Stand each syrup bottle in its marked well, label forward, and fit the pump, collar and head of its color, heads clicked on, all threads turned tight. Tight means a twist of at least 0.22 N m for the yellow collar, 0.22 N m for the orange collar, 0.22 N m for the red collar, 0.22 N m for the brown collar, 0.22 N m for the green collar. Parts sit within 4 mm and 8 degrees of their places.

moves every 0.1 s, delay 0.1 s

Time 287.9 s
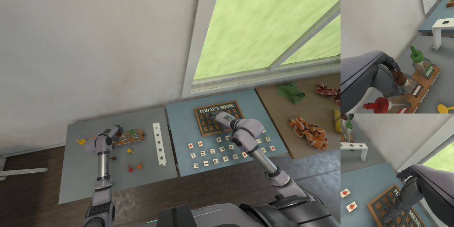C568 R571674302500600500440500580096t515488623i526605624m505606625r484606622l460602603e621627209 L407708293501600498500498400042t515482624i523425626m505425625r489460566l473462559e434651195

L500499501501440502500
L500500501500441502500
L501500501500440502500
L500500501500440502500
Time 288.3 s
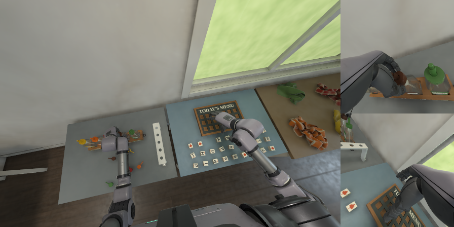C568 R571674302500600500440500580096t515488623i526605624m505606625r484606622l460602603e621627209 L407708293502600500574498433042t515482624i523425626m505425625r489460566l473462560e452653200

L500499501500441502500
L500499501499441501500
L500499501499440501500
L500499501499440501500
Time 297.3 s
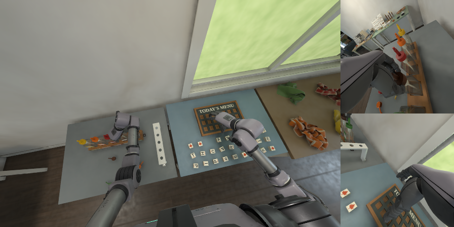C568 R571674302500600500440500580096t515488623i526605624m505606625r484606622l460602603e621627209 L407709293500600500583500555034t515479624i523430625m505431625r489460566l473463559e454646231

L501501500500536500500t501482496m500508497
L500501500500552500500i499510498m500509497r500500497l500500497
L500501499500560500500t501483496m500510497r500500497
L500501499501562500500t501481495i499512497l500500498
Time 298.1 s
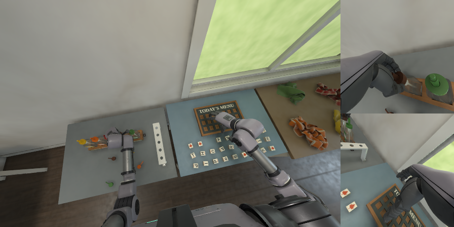C568 R571674302500600500440500580096t515488623i526605624m505606625r484606622l460602603e621627210 L407709293500600499559499419030t515476624i522431625m505432625r489460559l473462554e450653198

L500501500501562499500
L500501500501563499500r500499499l500499498
L500501500500564499500
L500501500499562499500
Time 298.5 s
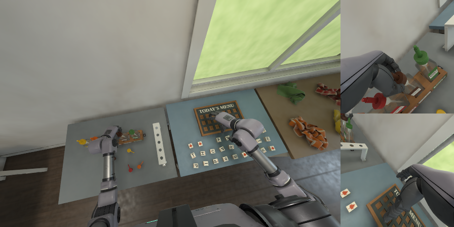C568 R571675302500600500440500580096t515488623i526605624m505606625r484606622l460602603e621627209 L407709293499600500476499403030t514476624i522431625m505432625r488458557l473461551e429650196

L500501499499562498500t503476493m500511496r500499499l500499499
L499501499500562498500
L499501500500563498500
L500501500499563499500
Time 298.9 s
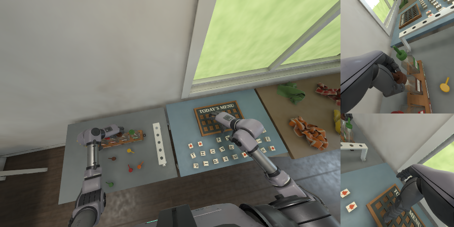C568 R571675302500600500440500580096t515488623i526605624m505606625r484606622l460602603e621627209 L407709293499600501410499457030t515476624i522431625m505432625r488457556l472460550e418644215

L500501500498562499500
L500501499498562500500
L500501499499563500500
L501501499499562500500
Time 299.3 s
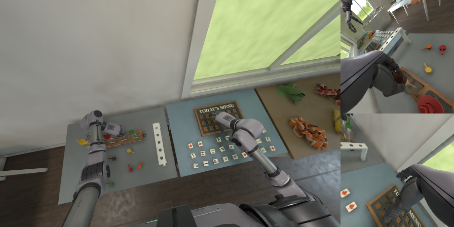C568 R571674302500600500440500580096t515488623i526605624m505606625r484606622l460602603e621627209 L407710293500600501409499541030t516476624i522431625m505432625r488457556l472460550e424635242

L501500499498557501500
L501500500498548501500t501477493
L500500499499529501500
hold
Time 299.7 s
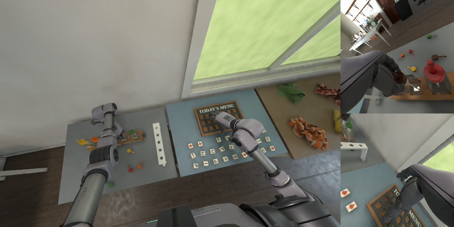C568 R571674302500600500440500580096t515488623i526605624m505606625r484606622l460602603e621627209 L407709293500600500452500588030t515476624i522431625m505432625r488457556l472460550e432629254

Lt500480495i499511497m500509497
Lt500483496i499510498m500508497
Lt500488497i500507498m500506498
Lt501496499i500502499m500502499
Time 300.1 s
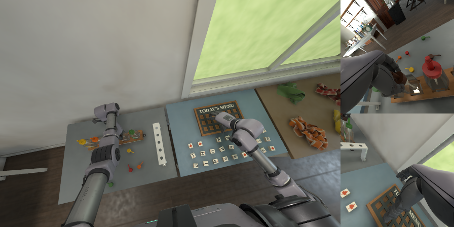C568 R571674302500600500440500580096t515488623i526605624m505606625r484606622l460602603e621627209 L407709293500600500454500589031t514477624i522431625m505432625r488457556l472460550e433630253

L500500501500498500500t501500500i500499500m500501500
L500500501500494500500t501500500m500499500
L499500500500486500500t501500500i500499500
L500501499500469500500t500501500i500499500m500499500
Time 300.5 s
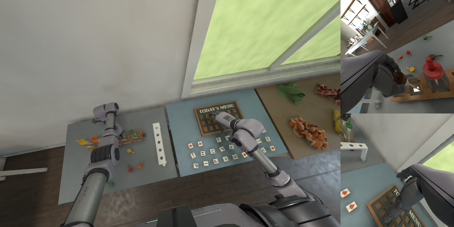C568 R571674302500600500440500580096t515488623i526605624m505606625r484606622l460602603e621627209 L407709293500600500446500584034t515478624i523429625m505430625r488457556l472460550e431629253

L500501499500452500500t500503500i500497500m500498500
L499500500500443500500t500504500i500496500m500496500
L499499500500442499500t500502500i500498500
L500500500501441499500
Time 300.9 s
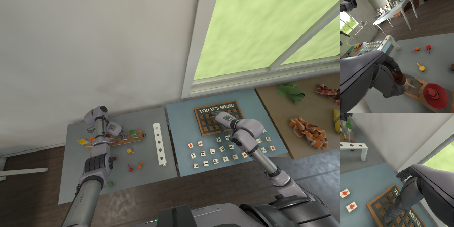C568 R571674302500600500440500580096t515488623i526605624m505606625r484606622l460602603e621627209 L407710294499600499404499527041t515482624i523426625m505426625r488457556l472460550e423637239

L501500499501442499500m500499500r500502504l500501504
L501500499501442499500i500499500r500501505
L501500500501441499500i500499500r500502506l501502505
L501500500501441499500r500501505l500501504
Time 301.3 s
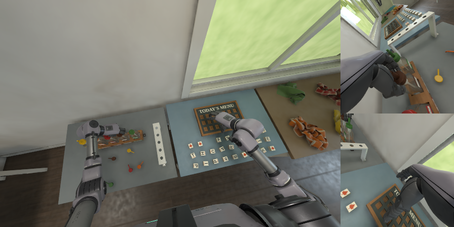C568 R571674302500600500440500580096t515488623i526605624m505606625r484606622l460602603e621627210 L407710293499600498415499447042t515482624i523425625m505425625r489459561l473462555e418645213

L501500500502442500500r500501504l500501504
L501500500502441500500r500500503l500500503
L501500499502442500500r500500502
L501499500501442501500l500500501
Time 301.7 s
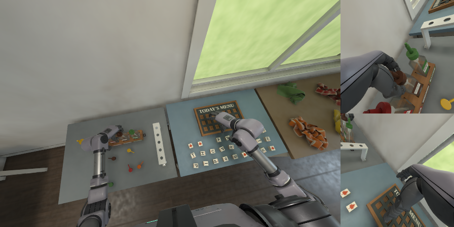C568 R571674302500600500440500580096t515488623i526605624m505606625r484606622l460602603e621627210 L407710293501600499481499402042t515482624i523425625m505425625r489460565l473462559e429650196

L501499501501442501500
L501500501501442501500
L500500500500442501500
L501500501500442501500
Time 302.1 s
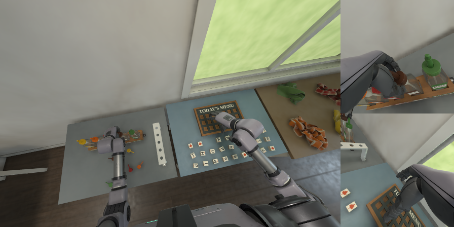C568 R571674302500600500440500580096t515488623i526605624m505606625r484606622l460602603e621627209 L407710293502600500559499419042t515482624i523425625m505425625r489460566l473462559e449653198

L501499501500442502500
L501499501499441502500
L500499501499441501500
L500499501499441501500
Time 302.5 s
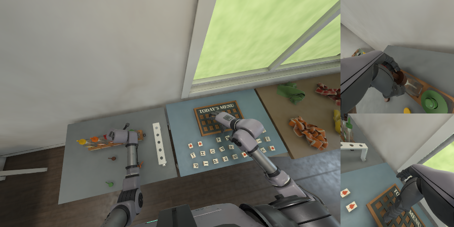C568 R571674302500600500440500580096t515488623i526605624m505606625r484606622l460602603e621627209 L407710293501600501599499487042t515482624i523425625m505425625r489460566l473462559e457651213

L500499500499441501500
L500499501499447501500
L500499500499455501500
L500499500499473500500
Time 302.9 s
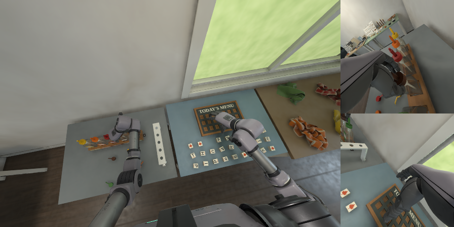C568 R571674302500600500440500580096t515488623i526605624m505606625r484606622l460602603e621627209 L407710293500600501581500558042t515482624i523425625m505425625r489460566l473462559e454646232

L500499499499490500500
L500500499499498500500
hold
hold
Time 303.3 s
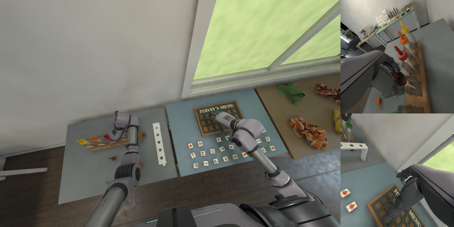C568 R571674302500600500440500580096t515488623i526605624m505606625r484606622l460602603e621627209 L407709293499600500575500566042t515482624i523425625m505425625r489460566l473462559e453644235

L501500501500501500500t500499500i500501500m500502500
L502500501500502500500t500495500i500504500m500505500
L502500501500502499500m500505500
L501500501500503500500t500496500i500504500m500505500
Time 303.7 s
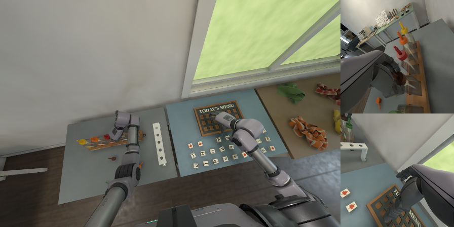C568 R571674302500600500440500580096t515488623i526605624m505606625r484606622l460602603e621627209 L407709294500600500577500564035t515478624i523428625m505429626r489460566l473462559e453644234

L500500500500504500500t500500501i500504500m500500499
L500500500500506500500t500501500i500504500
L500500500500511500500t501494499i500502500m500504499
L500501500500519500500t502478494i499508498m500511497r500500498l500500498
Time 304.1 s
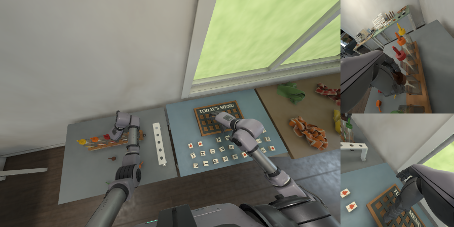C568 R571674302500600500440500580096t515488623i526605624m505606625r484606622l460602603e621627209 L407709294500600500582500557034t515479624i523430625m505430625r489460566l473462559e454645232

L501501500500533500500t502476494i499509498m500512497r500500497
L500501500500546500500t502475493i499512497m500513496l500500497
L500501499500554500500t502472491i499514496m500515495r500500497
L500501499500557500500t502469489i499516496m500517494r500500497l500500498
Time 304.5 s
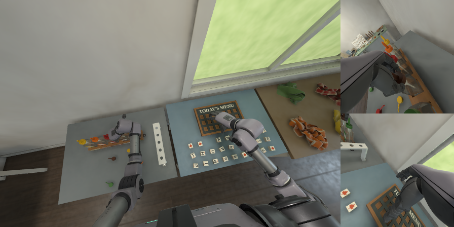C568 R571674302500600500440500580096t515488623i526605624m505606625r484606622l460602603e621627209 L407710294500600499600500502030t515476624i522431625m505431625r489460562l473462556e458650217

L500501499501556500500t503465487i499517495m500518493l500500498
L500501500501557500500t503463485i499517494m500519492r500500497l500500498
L500501500501555500500t504463485l500499498
L499501500501555499500r500499497l500499498
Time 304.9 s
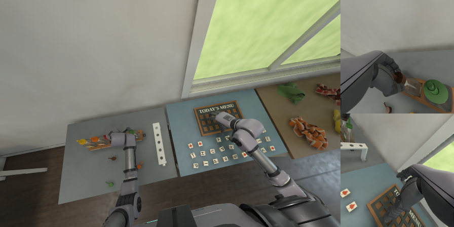C568 R571674302500600500440500580096t515488623i526605624m505606625r484606622l460602603e621627210 L407710294500600499572500430029t514476624i522432625m505431625r489460559l473462554e453653201

L499501500501557499500
L499501500500557499500l500499498
L499501500500557499500r500499499
L499501501500556499500
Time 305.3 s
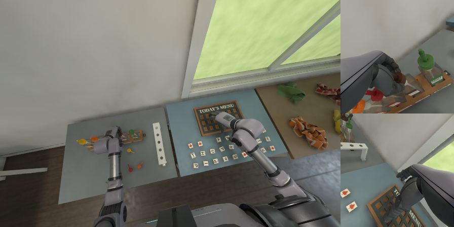C568 R571674302500600500440500580096t515488623i526605624m505606625r484606622l460602603e621627209 L407710294499600499501499400029t515476624i522432625m505431625r488459557l472461552e435651195

L499501500500557499500
L500501501500557498500
L500501501500556498500
L500501501500554498500
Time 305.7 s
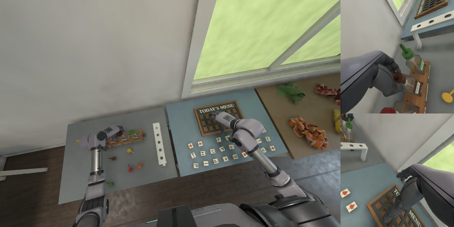C568 R571675302500600500440500580096t515488623i526605624m505606625r484606622l460602603e621627209 L407710294499600500429499430029t515475624i522431625m505431625r488458556l472461551e420646206

L500501500500550498500
L500501500499545499500
L501501500499537499500
L501501500499530499500
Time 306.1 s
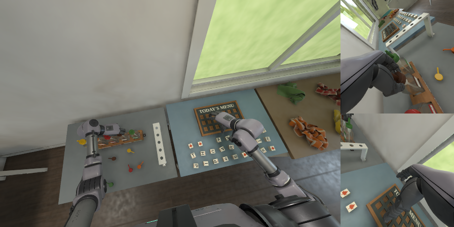C568 R571674302500600500440500580096t515488623i526605624m505606625r484606622l460602603e621627209 L407710294500600501401500485029t515475624i522431625m505431625r488458556l472461551e419641225

L501501499499526499500
L501501500499525500500
L501501500499526500500
L501500501499526500500
